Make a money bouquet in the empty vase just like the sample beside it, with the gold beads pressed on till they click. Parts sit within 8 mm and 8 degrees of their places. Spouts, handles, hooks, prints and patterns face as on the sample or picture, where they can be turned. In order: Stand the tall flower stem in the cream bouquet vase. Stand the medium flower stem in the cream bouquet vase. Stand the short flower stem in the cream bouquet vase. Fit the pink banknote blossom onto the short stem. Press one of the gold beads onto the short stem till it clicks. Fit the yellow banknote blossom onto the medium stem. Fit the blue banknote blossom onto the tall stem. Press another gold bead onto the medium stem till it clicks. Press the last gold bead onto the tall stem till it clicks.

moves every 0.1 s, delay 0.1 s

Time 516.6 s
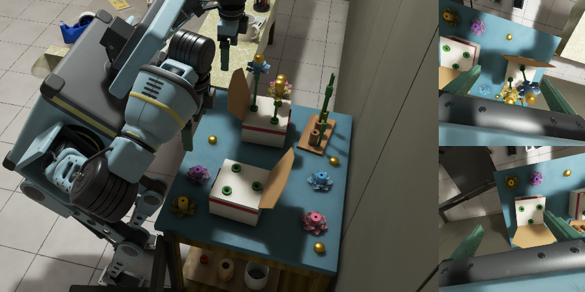C548 R488678422500600500522500598110e450661367 L510682496500600501522499598110e499659566

hold
R500498500 L500498500
R499494500e499494501 L499494500e505502497
R499488500e498488501 L499488500e508500496
R499483500e497483501 L500483500e506493496
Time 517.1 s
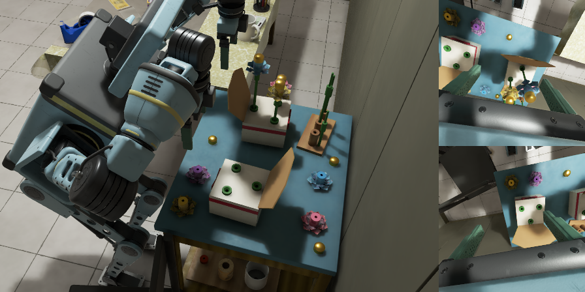C548 R487676422501600500522500598110e449658367 L510679496500600501522499597110e501659565

R500479501e497480502 L500479500e500485498
R500475501500500499500e497478504 L499475500500500499500e496479498
R499476500e497478504 L499475500e496478498
R499478500e497479502 L500478500e496479499
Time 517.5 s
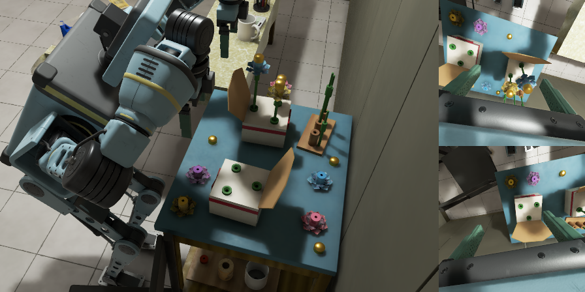C548 R487665422501600500522500598110e448649369 L509669496501600500522499598110e500651564

R500480500e498480502 L500480500e497480500
R501480500e498479502 L500480500e497479500
R500478500e497478502 L500478500e496478500
R499478500e497478502 L500478500e496478500
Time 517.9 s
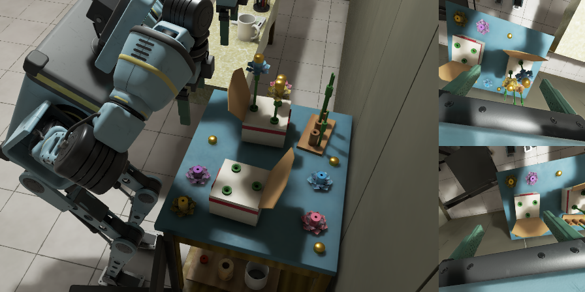C548 R487656422501600500522500598110e447640370 L509660496501600501522499597110e498642563

R499478500e497478502 L499477500e496478500
R500477500e497478502 L499477500e496478500
R500478500e497478502 L500478501e496478500
R499478500499500499500e496478502 L500478501500500499500e496478500
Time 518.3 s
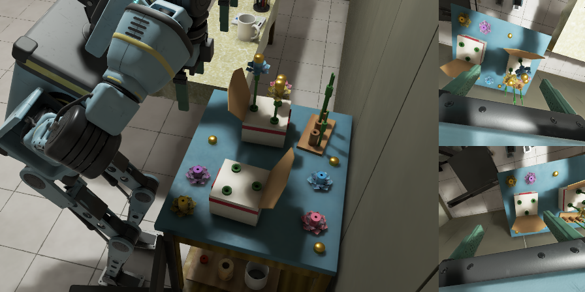C548 R487646422501600500522499598110e445630371 L509649497501600501522499597110e496632563

R499478500e497478502 L499479500e496479500
R499478500e497478502 L499478500e495478500
R500478500e497478502 L500478500e494477500
R500479500e496478503 L500479500e494478500
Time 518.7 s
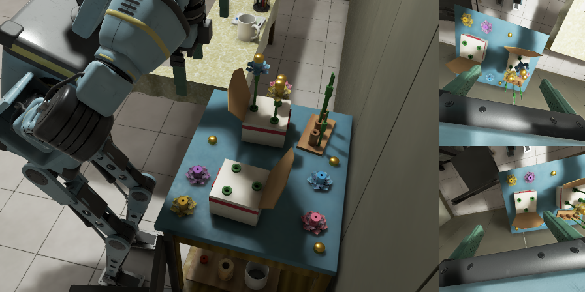C548 R486636422502600499522500598110e444620371 L509640497502600500522499598110e494622563

R500479500e496479503 L500479500e494479499
R501482500e495480503 L501481500e493479499
R502485500500500501500e494481503 L502485499e492480500
R503492499e495486503 L503492499500500501500e494486500
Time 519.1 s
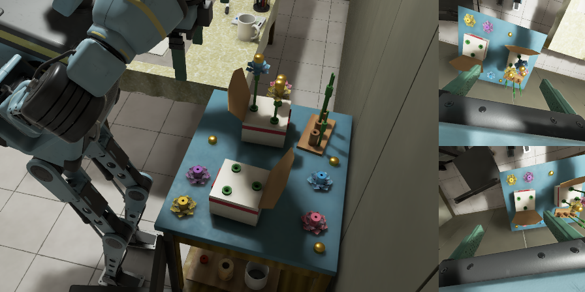C548 R487628422502600499522500598110e442611373 L509632497502600501522499597110e491613563

R504498499501500501500e498494501 L503498499500500502500e497494499
R503504499 L503504499
hold
hold
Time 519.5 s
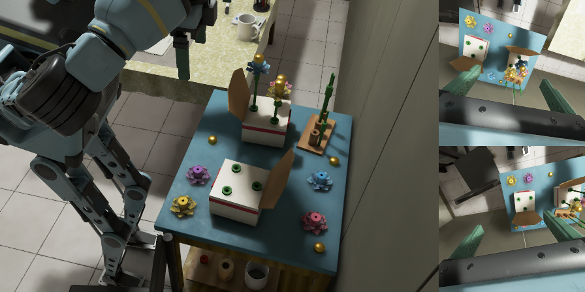C548 R488629422500600500522500598110e441610373 L510632496499600501522499598110e491612562

hold
hold
B500500496
B500502484
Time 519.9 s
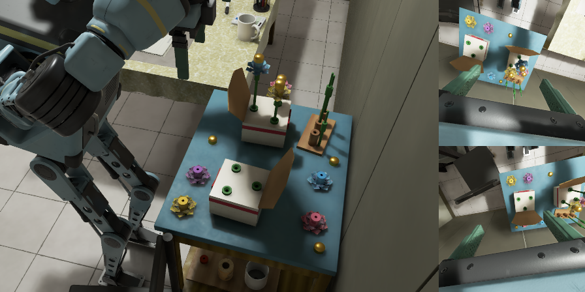C548 R487628421501600500522500597110e441610373 L510632496500600501523499597110e491612562

R500499500 L500499500 B501504467
B501505451
B501506440
B501506434
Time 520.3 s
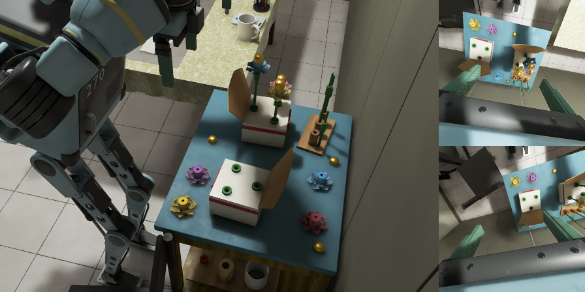C548 R479628413501600500535500594110e426610371 L511632483500600501535499594110e501612551

B501506434
B501506440
B501505451
B501503466
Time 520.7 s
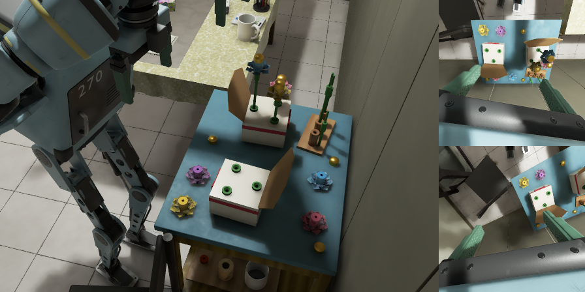C548 R465628402501600500551499586110e406610371 L510632466500600501552499586110e512612535

B500502483
hold
hold
hold
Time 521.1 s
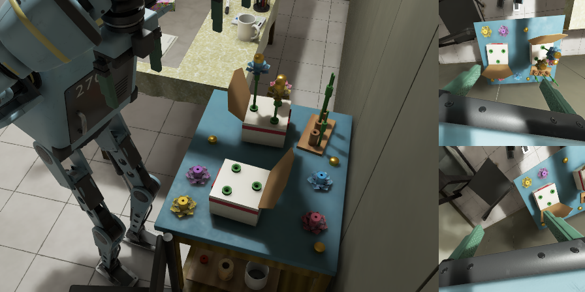C548 R463628401501600500554499584110e402610371 L509632463500600501554499584110e514612532

hold
hold
R500500500 L509504504500500500460e500499508
L519508509500501500460e500498516
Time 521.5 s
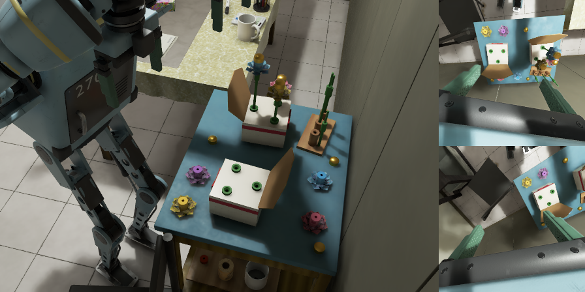C548 R463628401501600500554499584110e403610371 L510632464500600501554499584107e514612533

L530513515500502500460e500497520
L538517518500503500460e499497525
L543520520500504500460e500500524
L544518520499505500500e503506521
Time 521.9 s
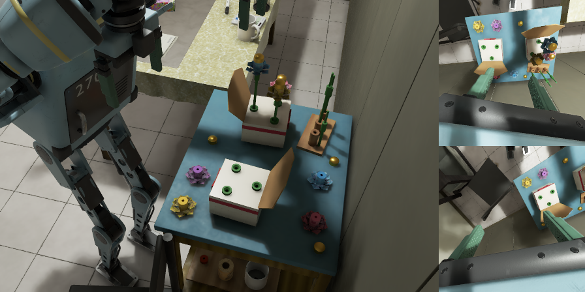C548 R463628401501600500554499584110e402610371 L526639471500600501558499582050e514611543

L544520520499505500500e507513517
L543519520500504499500
L543521520500504499500
L543523520500505499500
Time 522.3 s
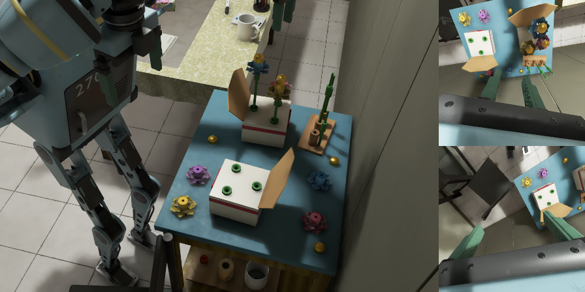C548 R463628401501600500554499584110e402610371 L545648480500600500563500577038e517617549

L543523520500505499500
L542523520500504500500
L541525520500504500500e505513503
L540527519500505499500
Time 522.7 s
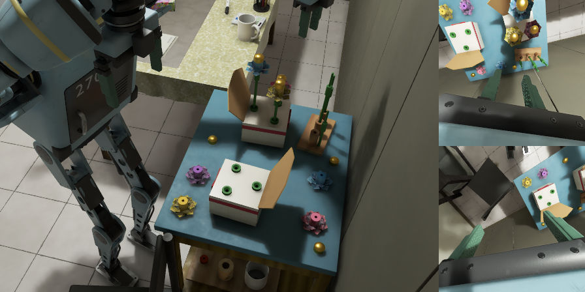C548 R463628401501600500554499584110e402610371 L563659489499600500569500573038e520624550

L539530517500505499500
L537533516500505499500
L534537515500505499500
L530540514500504499500
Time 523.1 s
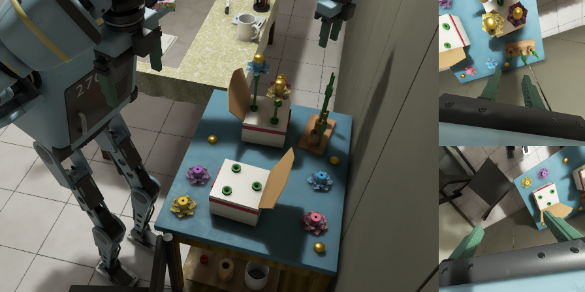C548 R463628401501600500554499584110e402610371 L579673497500600500574500567038e523632549

L523543511500504500500e505518497
L516543507500504500500e505519498
L509535503e504518501
L504525502
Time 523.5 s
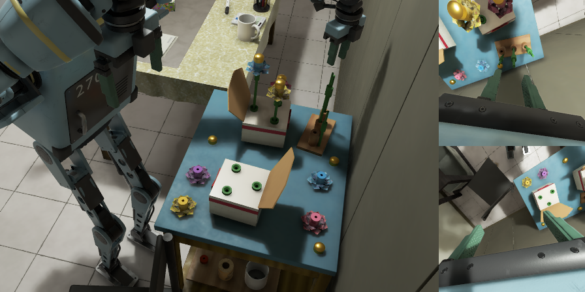C548 R463628401501600500554499584110e403610371 L586691500499600500578500563038e526641548

L501512501
L500503500
hold
hold
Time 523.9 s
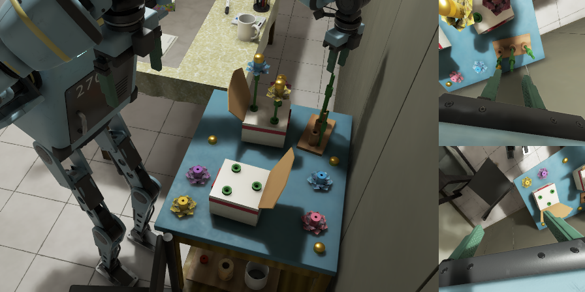C548 R463628401501600500554499584110e403610371 L586694501500600500577500563038e526642548

L500510500
L500520500
L500529501
L500533501
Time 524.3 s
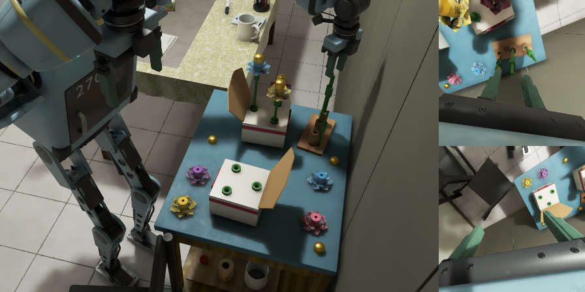C548 R463628401501600500554500584110e403610371 L586702501500600500577500563038e526646549

L500535501
L500532500
L500526500
L500519500e499506500
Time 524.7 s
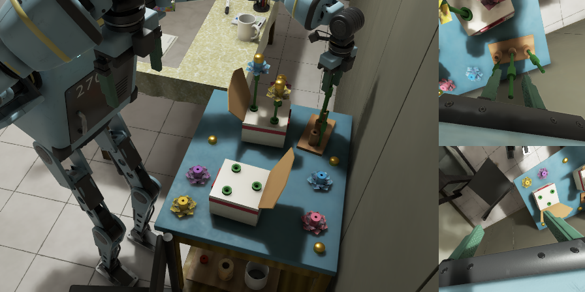C548 R463628401501600500554500584110e403610371 L586716501500600500578500563038e527652550

L500510501e499501500
L500503500
hold
L500500499500500500475
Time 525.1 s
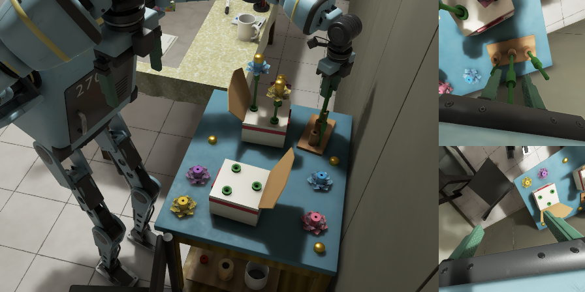C548 R463628401501600500554500584110e403610371 L586718501500600500578500563038e527653549

L500499500
hold
hold
L500500500500500500497
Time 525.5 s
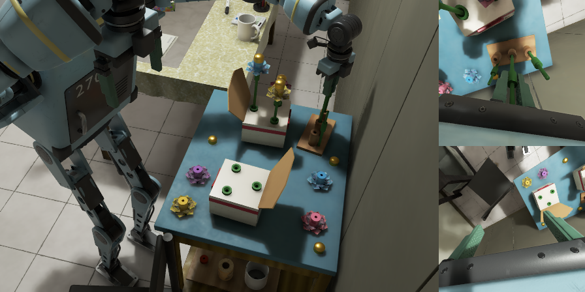C548 R463628401501600500554500584110e403610371 L586718501500600500578500563015e527653549

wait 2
L500488500
L500476500
L500466500
L499463500
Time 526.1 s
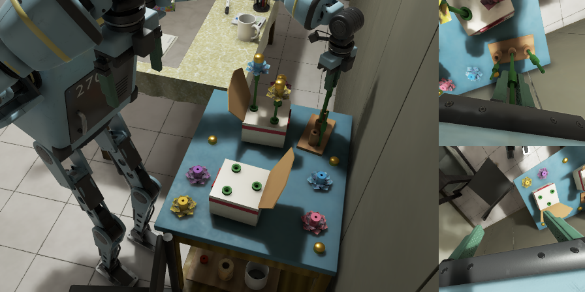C548 R463628401501600500554500584110e402610371 L586709501500600500578500563015e527649550

L496458497
L491456494500501500500e497477500
L481456487501502500500
L472458480
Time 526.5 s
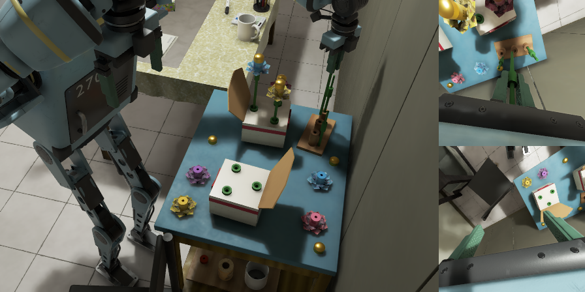C548 R463628401501600500554500584110e403610371 L582691498500600500578500562015e525640550

L466465473501501500500
L462474469
L459485465500501501500e497487492
L459493463500501501500
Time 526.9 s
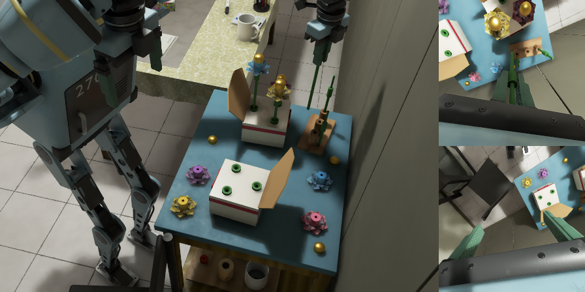C548 R463628401501600500554500584110e403610371 L566679485500600501579499561015e524634549

L460500461
L461506459
L464511458e500498474
L466514457500499500500e499499470
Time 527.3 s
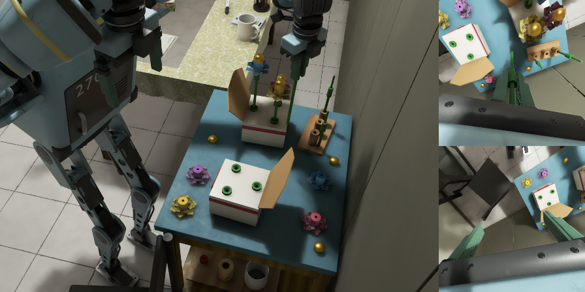C548 R463628401501600500554500584110e403610371 L550681467500600501579499561015e524632539

L469517456e498502465
L473518454499499500500e497506462
L477519453e494506460
L480519454499499501500
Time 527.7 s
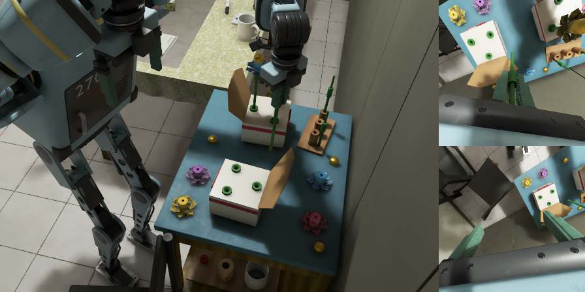C548 R463628401501600500554500584110e403610371 L537689447500600501578499562015e522634523

L485515463
L490512474499499500500
L495505487
hold
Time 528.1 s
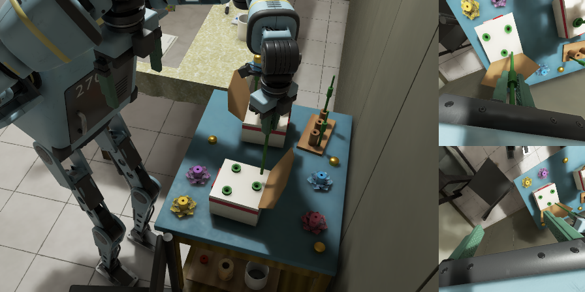C548 R463628401501600500554500584110e403610371 L533694435500600500577500563015e520637512

hold
hold
L496501492
L493502485
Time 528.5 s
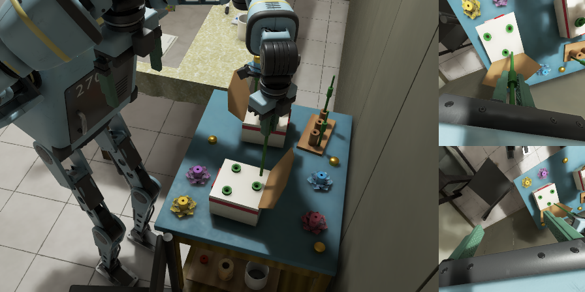C548 R463628401501600500554500584110e402610371 L532694434500600500577500563015e519637511

L493506485
L496510490
L498515496
L500518499
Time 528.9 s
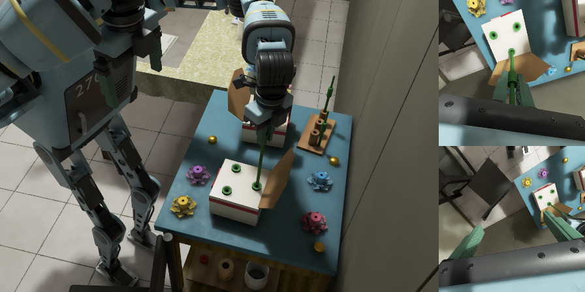C548 R463628401501600500554499584110e402610371 L530698429500600500578500563015e518640506

L500522500e502508500
L500525500e502508499
L500522500
L500516500
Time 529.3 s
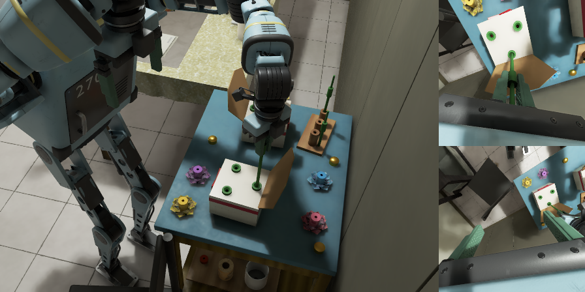C548 R463628401501600500554499584110e403610371 L530708429500600500578500563015e519644506

L500508500
hold
hold
L500500500500500500523
hold
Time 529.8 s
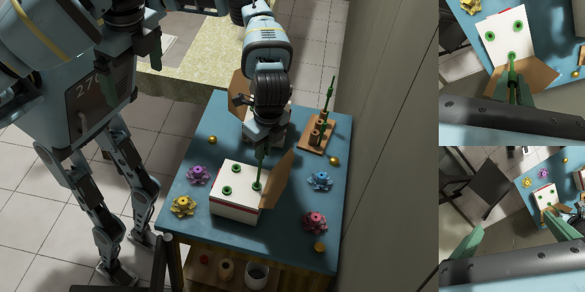C548 R463628401501600500554499584110e403610371 L530710429500600500578500563015e519645506

hold
hold
L500498500
L500488500
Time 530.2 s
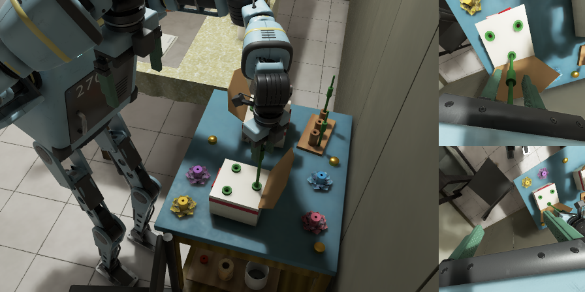C548 R463628401501600500554500584110e403610371 L530710429500600500578500563038e519645506

L500475500
L500461501500501500500
L501452504500503500500e496476505
L505453513499504501500e499476512
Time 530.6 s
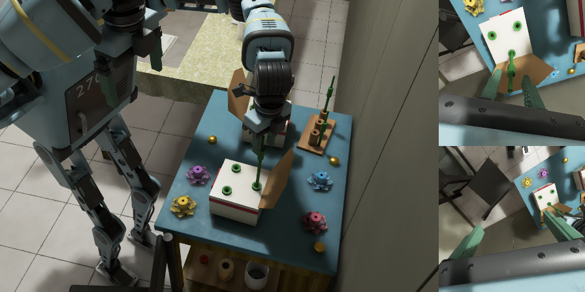C548 R463628401501600500554500584110e403610371 L530697430500600500578500562038e518638507

L510459522499504501500e503480521
L519471534500503500500e508488530
L525481542501503500500e510493536
L530489545e509496539
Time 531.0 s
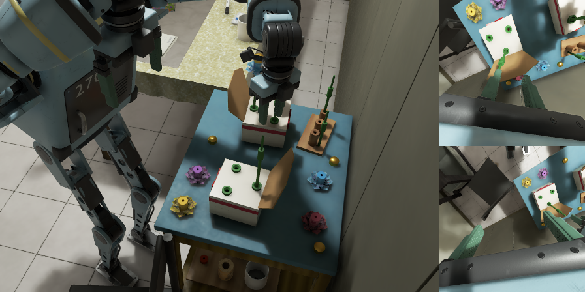C548 R463628401501600500554499584110e403610371 L536682441499600499581501558038e521631520

L531498546501502500500e508501538
L532505546e508506536
L533512545501501500500e507509534
L534515543501501499500e505510533
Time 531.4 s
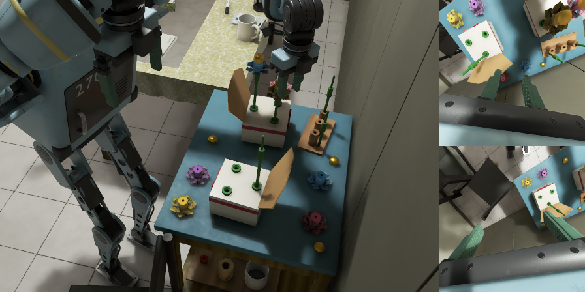C548 R463628401501600500554499584110e403610371 L549681461499600500583501556038e524633536

L534515542e503510530
L533518542500501500500e502511527
L533519542500501500500
L534521541
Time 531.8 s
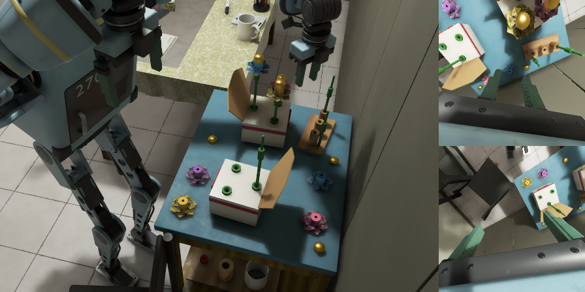C548 R463628401501600500554499584110e402610371 L564688480500600500584500554038e525638548

L534521539
L534521539500500499500
L534521539e501510510
L534521538e501509505
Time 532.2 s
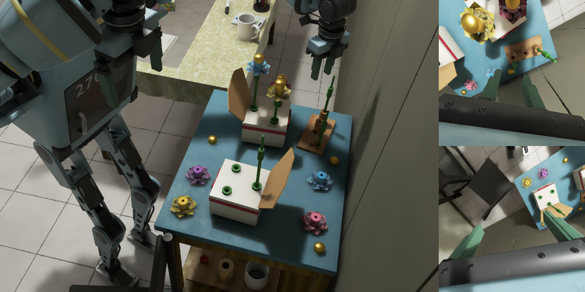C548 R463628401501600500554499584110e402610371 L578698497500600501584500554038e525644554

L532520536500501499500e502511502
L526516528e501510499
L518512520499501500500
L509505510
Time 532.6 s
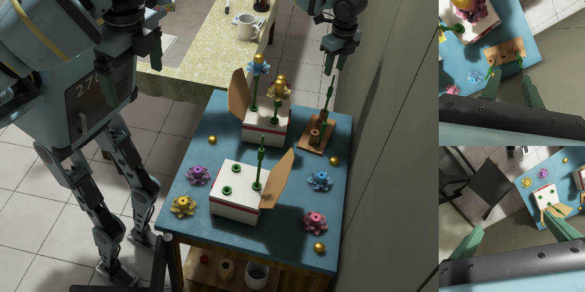C548 R463628401501600500554500584110e402610371 L591706511500600500585500553038e526648554

L503502503
hold
hold
L500510500
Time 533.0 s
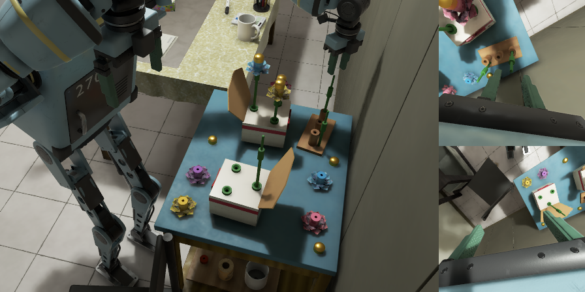C548 R463628401501600500554499584110e402610371 L592707513500600500585500553038e526649553

L500520500
L500529500
L500533500
L500535500
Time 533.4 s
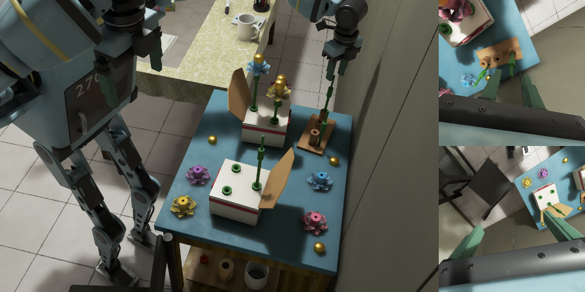C548 R463628401501600500554500584110e402610371 L592716513500600500585500553038e526654553

L500532499
L500526499e501509496
L500519500
L501509500
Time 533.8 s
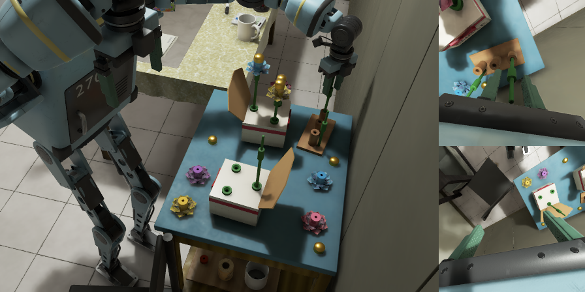C548 R463628401501600500554500584110e403610371 L592729513500600500585500553038e527659552

hold
hold
L499500500501500500475
hold
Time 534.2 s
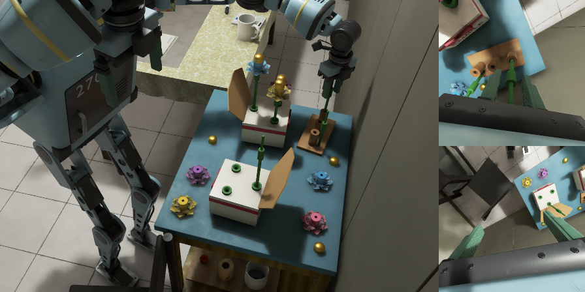C548 R463628401501600500554499584110e403610371 L592730513500600500585500553036e527659551

L500500500
hold
hold
L500500500500500500497
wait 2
L500489500
